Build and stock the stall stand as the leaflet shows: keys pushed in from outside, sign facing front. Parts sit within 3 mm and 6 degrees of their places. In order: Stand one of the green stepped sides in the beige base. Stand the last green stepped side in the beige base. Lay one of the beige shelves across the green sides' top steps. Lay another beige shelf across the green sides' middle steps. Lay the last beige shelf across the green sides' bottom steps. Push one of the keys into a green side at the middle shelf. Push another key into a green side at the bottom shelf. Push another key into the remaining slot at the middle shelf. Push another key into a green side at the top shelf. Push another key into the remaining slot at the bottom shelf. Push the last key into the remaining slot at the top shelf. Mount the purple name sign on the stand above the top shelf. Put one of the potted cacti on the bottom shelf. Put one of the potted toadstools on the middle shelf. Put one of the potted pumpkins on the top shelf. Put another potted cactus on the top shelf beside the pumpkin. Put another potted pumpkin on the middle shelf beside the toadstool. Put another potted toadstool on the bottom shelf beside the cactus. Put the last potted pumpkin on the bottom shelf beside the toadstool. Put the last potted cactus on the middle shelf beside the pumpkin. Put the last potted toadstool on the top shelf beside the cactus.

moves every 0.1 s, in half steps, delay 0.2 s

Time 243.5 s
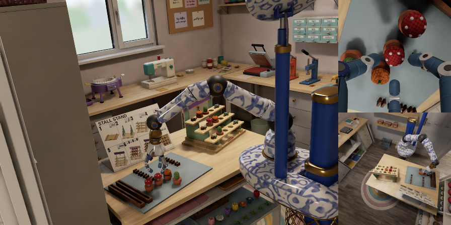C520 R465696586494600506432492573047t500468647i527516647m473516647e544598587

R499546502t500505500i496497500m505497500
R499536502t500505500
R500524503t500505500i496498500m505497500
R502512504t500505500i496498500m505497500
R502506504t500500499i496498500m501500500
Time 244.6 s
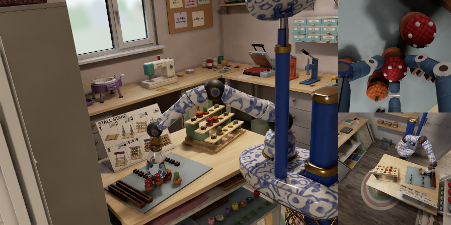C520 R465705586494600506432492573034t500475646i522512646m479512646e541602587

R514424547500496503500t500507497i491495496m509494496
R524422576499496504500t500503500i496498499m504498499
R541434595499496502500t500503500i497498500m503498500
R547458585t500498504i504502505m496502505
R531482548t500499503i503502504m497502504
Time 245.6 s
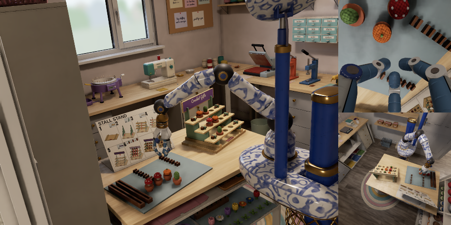C520 R473684605492600505430491571013t500485647i513508647m488507647e553588596

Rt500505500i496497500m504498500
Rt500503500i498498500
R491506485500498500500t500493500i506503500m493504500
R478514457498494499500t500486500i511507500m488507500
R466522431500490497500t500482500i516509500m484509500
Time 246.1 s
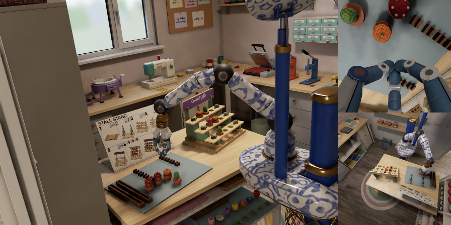C520 R473684605493600505430491571002t500491647i508504647m493504647e553588596

R458528415500488497500t500484500i515509500m485509500
R465538428500492500500
R483552463500496500500
R498546493t500498500
hold
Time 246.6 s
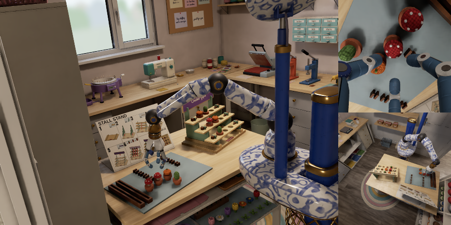C520 R464692587494600505424492565043t500470647i526515647m475515647e546596589

R502506504
hold
hold
R502514504
R502534504t500501500i499500500m500499500
R499544504t500505500i495498500m504497500
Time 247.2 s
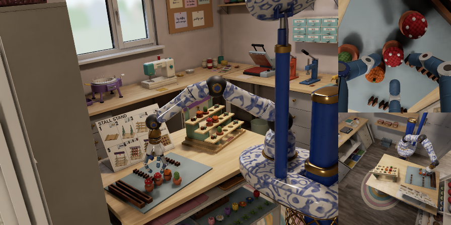C520 R464696587494600505424492565046t500469647i527516647m473516647e544598588

R499540504
R502528504t500505500i496497500m504498500
R503516503t500505500i496497500m504498500
Rt500500499i496497500m504498500
R502506504t500502499i497498499m503498499
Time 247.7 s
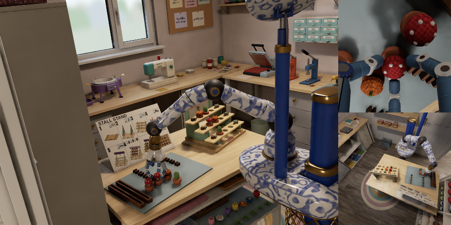C520 R464704587494600505424492565038t500473647i523514647m477513647e541602588

Rt500506497i492495496m508495496
Rt500511496i487492494m512493494
Rt500512496i486492494m513493494
R502486507
R501458514500500503500
R507434536
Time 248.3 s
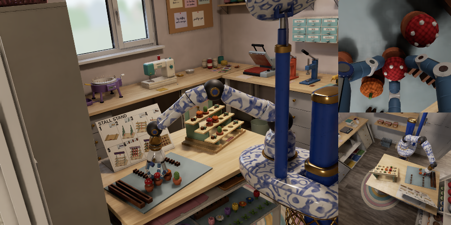C520 R464704587494600505424492565034t500475646i522513646m479512646e541603588

R517422568499498504500m513492494
R532432590
R553450600498498499500
R566464600
R576472600498500496500
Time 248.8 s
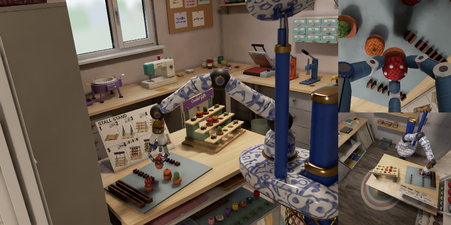C520 R469687602491599505424490564034t500476646i522513646m479512646e549592594

R582480599
R584484596499500494500
R587486593
R588486592t500509496i488492494m511493495
R588486592500500497500t500508497i489493495m510494496
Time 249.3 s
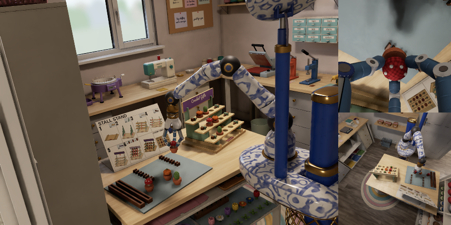C520 R490681627493600504423492564034t500476646i521513646m479512646e563581605

R589486590t500509496i488492494m511494495
R589486590500502497500t500511496i487491494m513493494
R590486589
R590484589
R592482587501502498500m512493495
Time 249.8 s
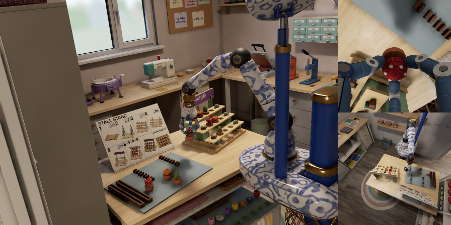C520 R513676650494600504424493564034t500475646i522513646m479512646e577575612

R592482587
R593484585501502498500
R594486584501502498500
R597490584503502500500
R598502582
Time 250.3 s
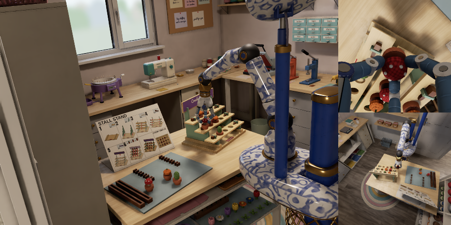C520 R535671670495600505424493565034t500475646i522512646m479512646e588572616

R598514579500502500500
R593536573
R586558562500502500500
R562568547500502500500
R527568530
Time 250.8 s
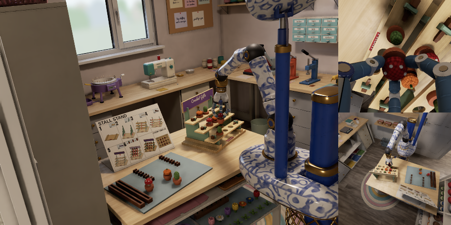C520 R563675692494600505425492566034t500475646i522512646m479512646e596574625

R505550517500500500500
R499524507
hold
hold
R499504504
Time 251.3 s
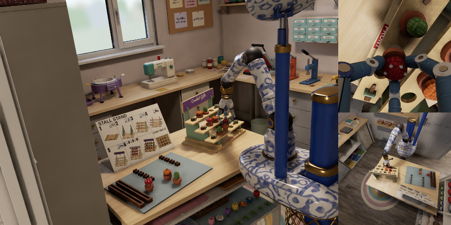C520 R569686697494600505426492566034t500475646i522512646m479512646e597579634

R497510507494500498500
R495516509488500496500
R495522509
R498524506
R500522503
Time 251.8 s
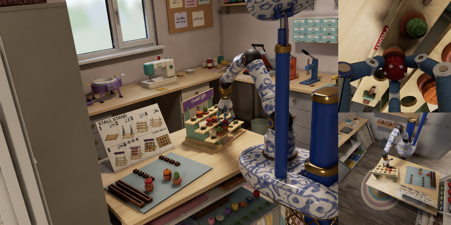C520 R569688697496600500425497567034t500475646i522512646m479512646e595582636

R499520504t500508497i490494495m509494496
R499516504t500503499i496498499m503498499
R500512503t500499500i501500500m499500500
Rt500499500i501500500m499501500
Rt500498500i502501500m499501500
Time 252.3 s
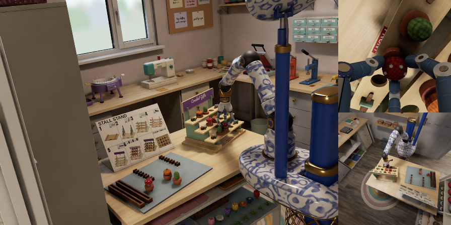C520 R568692697496600500425497567035t500475646i522513646m478512646e594584638

Rt500498500i502501500m498501500
Rt500496500i503502500m497502500
Rt500497500
Rm498502500
R497490503t500499500i501501500m498501500
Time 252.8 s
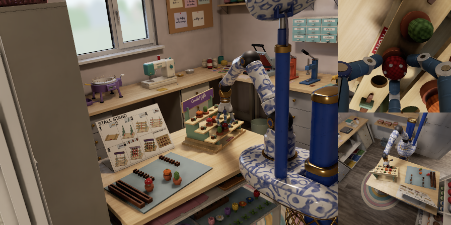C520 R568693697496600500425497567042t500471647i525515647m475514646e594584638

R493464499
R475448480498498499500
R448448450497492500500
R425462427497486500500
R414480415497484500500
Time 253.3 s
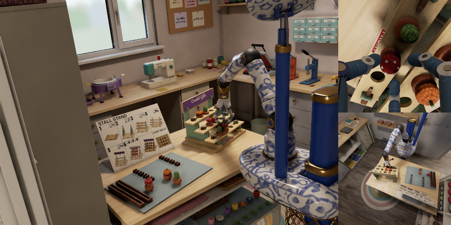C520 R565684694496600500425497566046t500469647i527516647m473515646e594581635

R410496414497482500500
R407506415497480500500
R406510416499480502500
R403512419497480503500
R406518419497480503500
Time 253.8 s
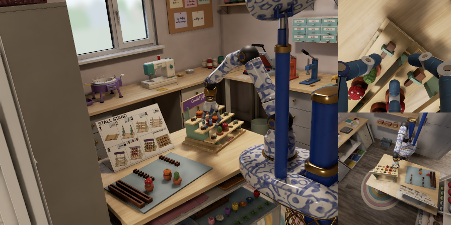C520 R544681673496600498416498554046t500469647i527516647m473515646e589575623

R406522419497480503500
R409522416499480504500
R412522411500482503500
R415522408500482503500
R418522408500480503500
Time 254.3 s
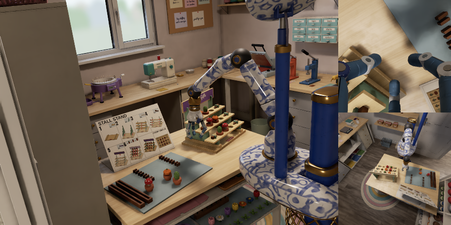C520 R516685648494600497407496537046t500469647i527516647m473515646e579577618

R419520406500480503500
R420516405503482503500
R423514402503482503500
R424510400503480503500
R427510400503480503500
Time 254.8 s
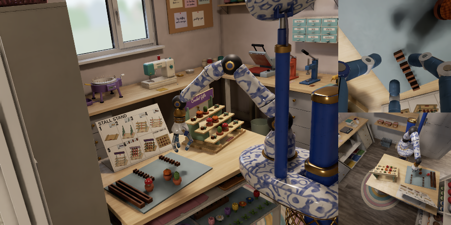C520 R494690622494600498402494520046t500469647i527516647m473515646e566581610

R431512401505482504500
R449526420503486503500
R471544456500492503500
R490546487500496503500
R500526500
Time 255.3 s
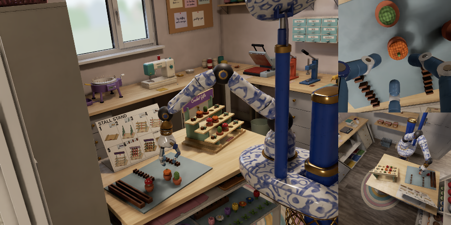C520 R477694597493600500400493504046t500469647i527516647m473515646e554588600

hold
hold
hold
R499522504
R499540504t500503500i498498500m502499500
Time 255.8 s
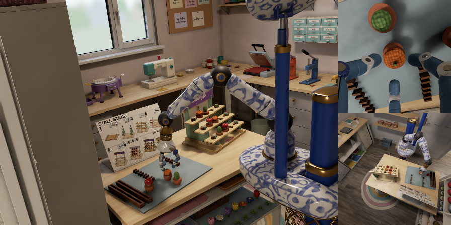C520 R477698596492600500400492503046t500469647i527516647m473515646e551591599

R499544504t500505500i496497500m504498500
R499536504i496497500
R500524503t500505500i495497500m504498500
R500512503t500499500i499500500m504498500
R502506504t500499500
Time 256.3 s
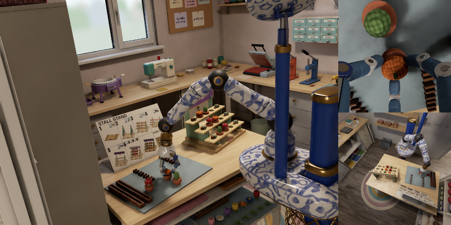C520 R476707596492600500400492503039t500473647i524514647m476514646e548595600

Rt500504499i495497498m504498499
Rt500510497i489494495m509495496
Rt500513495i484491493m513492494
R502498504t500508497i489494496m509495496
R507476511500502500500
R515454523500504500500
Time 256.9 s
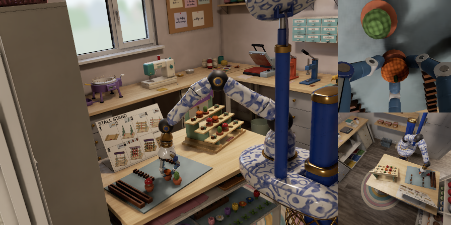C520 R476707596492600500400492503035t500475646i522513646m479513646e548595600

R538450551498508499500
R561458577497512497500
R574466593498514496500
R577470596500516497500t500509497i488492495m511494496
R575472594500516497500t500510496i486492494m512493494
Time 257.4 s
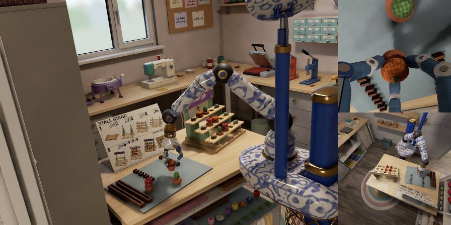C520 R484697606492600500401492509035t500475646i522513646m478513646e556587603

R577474596500516497500i486491494m513493494
R577474596500516497500
R579472593500516497500t500509497i488493495m510494496
R581472591500516497500t500510496i487492494m511493495
R581474591500516497500i486492494m512493495
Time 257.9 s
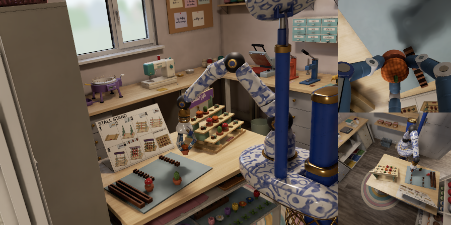C520 R504689630493600501403493523034t500475646i522513646m479513646e571578611

R581476591498516499500
R582476589498516499500t500509497i488493495m510495496
R585476589500516497500t500507498i490494496m508496497
R585476589501516498500
R583478588501514498500t500508497m509495497
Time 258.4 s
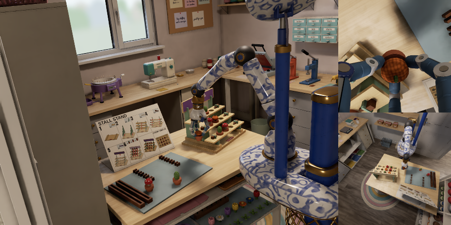C520 R523682651494600501407494536034t500475646i522513646m479513646e583573615

R585478586501514498500t500508497m509496497
R586480588500516500500
R587482586502516501500
R588488589503516500500
R589494587503514500500
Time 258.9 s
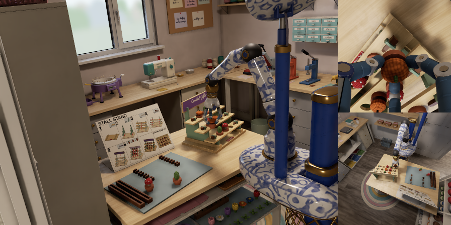C520 R548675676495600503414494550035t500475646i522513646m478513646e592572620

R587508586503514500500
R586524585502516501500
R577546580500516500500t500508497i489494496m510495496
R564564570500512500500t500510496i487493495m512494495
R537568550502508501500t500511496i486492494m513493494
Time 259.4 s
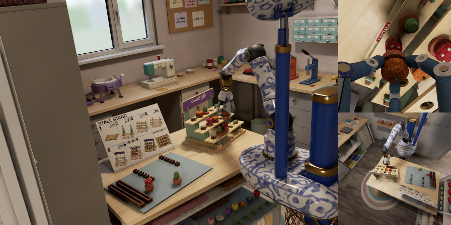C520 R571674698494600505421493561035t500475646i522513646m478513646e599576630

R512562530502504501500
R500540513
hold
Rt500508497i488493495m511495496
Rt500507498i490494496m509496497
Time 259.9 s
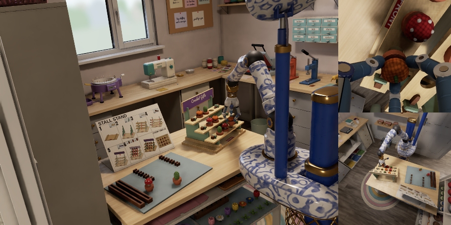C520 R580689709494600505426492566034t500475646i522513646m479513646e600585641

hold
hold
R497510507500500503500t500507497
R494518511502500504500
R495524509
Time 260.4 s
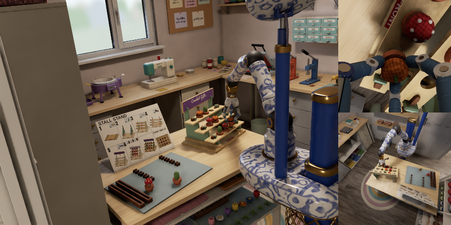C520 R580689708494600505426492566035t500475647i522513646m478513646e600585641

R498524506
R499524504
R500522503t500505498i493496497m507497497
R500516503t500502499i497498499m502499499
R499510504t500499500i501500500m499500500
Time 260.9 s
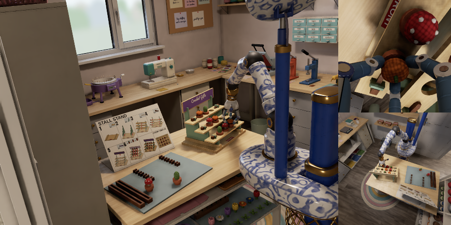C520 R579694709492600506426490566035t500475646i522513646m478513646e600587643

Rt500499500i501501500m499501500
Rt500498500i502501500m499501500
R500504503t500498500i502501500m498501500
Rt500496500i503502500m497502500
hold
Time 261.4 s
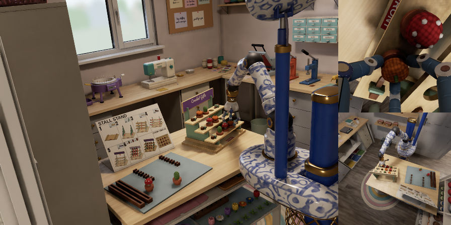C520 R579695709492600506426490566038t500473646i524514647m477514646e600588644

R499498504i502501500m498501500
R497476503t500499500m498500500
R491454495500496500500
R467444468502484501500
R443448441504472501500t500502500i498498500m502499500
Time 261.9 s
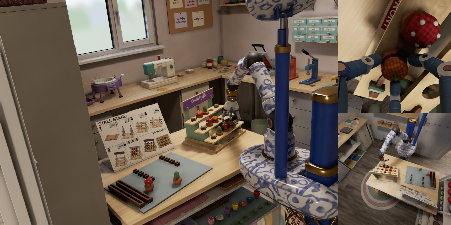C520 R579693709492600506426490566046t500469646i527516647m474516646e600587643

R430462421506464502500t500505500i496497500m504498500
R426480410506460502500
R430498405506458502500t500504500i496498500m504498500
R431512401506456502500t500502499i496498498m503498499
R434526400507456503500t500506498i492495497m508496497
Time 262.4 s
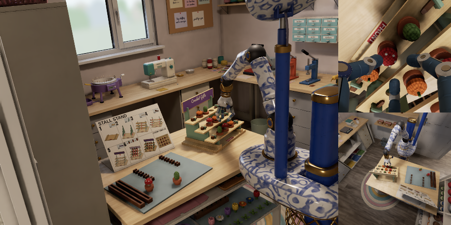C520 R564681692489599509412486545039t500473646i524514647m476514646e599575628

R436534402507458503500t500501500i499499500m501500500
R436540404507460503500t500503499i496497499m504498499
R435544406510460503500t500497502i504502502m497501502
R433546408512462504500t500498501
R430544408510462503500
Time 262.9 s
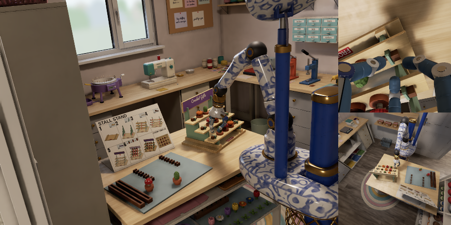C520 R546687666483598512402482507029t500477646i519511645m480512645e596570618

R430538408509464502500
R430532408507464501500
R429524407506464499500
R427516405505462497500
R427504402503462493500
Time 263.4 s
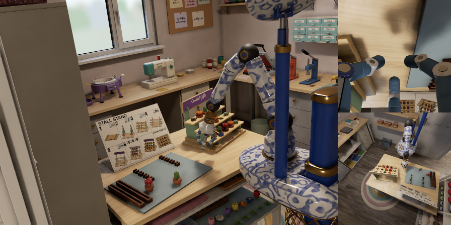C520 R529697643477596514405481474034t500475647i522512647m479512647e585571612

R427492402503462490500
R429482404501464486500e456510444
R430476405500464484500
R431470403498464483500
R433468405499464482500
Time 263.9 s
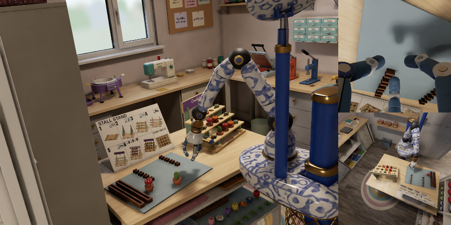C520 R508697613480598510420490440034t500475647i522512647m479512647e573574600

R433472405501464483500
R438486411501466483500
R458516443500478487500
R480540476499490494500
R495534496
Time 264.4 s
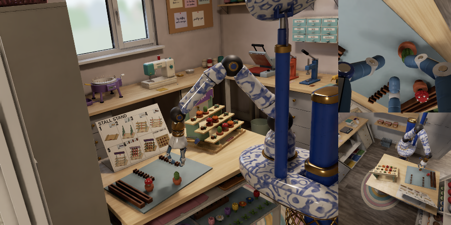C520 R490690587494600507443503418034t500475647i522512647m478512647e562580594

hold
R502504504
hold
R500506503
R500522503
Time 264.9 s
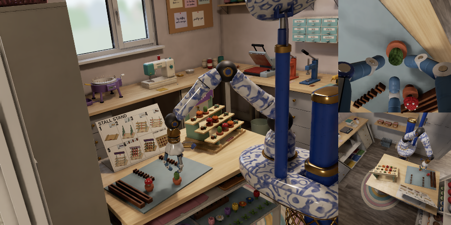C520 R488695584497600507447504415034t500475647i522512647m478512647e556584593

R500538503499500502500t500503500i497499500m502499500
R500542503t500505500i495497500m504498500
R500536503
R500522503t500505500i495497500m504498500
R500512503t500505500i495497500m504498500
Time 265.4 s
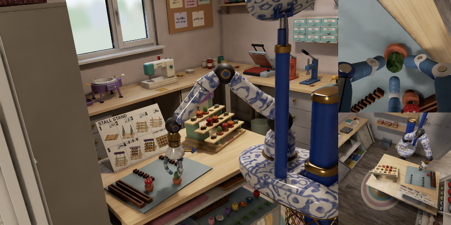C520 R488702584496600507447504415030t500477647i520512647m480511647e554587593

Rt500499500i499500500m502499500
Rt500504498i494497497m505497498
Rt500508496i489494494m510494495
Rt500512494i486492492m514493492
R501500506t500512495m513493493
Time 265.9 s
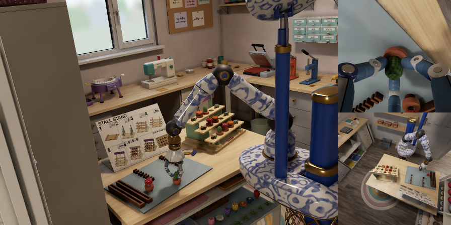C520 R488704584496600507447503415024t500479647i517509647m483510647e552588593

R506478512
R513452526t500507497i491495496m508495496
R530444558500500497500
R546450589t500508497m509495496
R555458606500500497500t500509496i489493494m511494494
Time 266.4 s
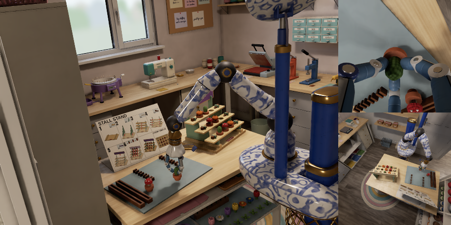C520 R489698587496600507447503415022t500481646i516509646m483509646e556585594

R558462609500500497500t500510496i488492494m513493494
R558466609i487492493m513493493
R558466609500500497500t500511495
R561466609t500509496i489494494m511494495
R561468609500500497500t500507497i491495496m508495496
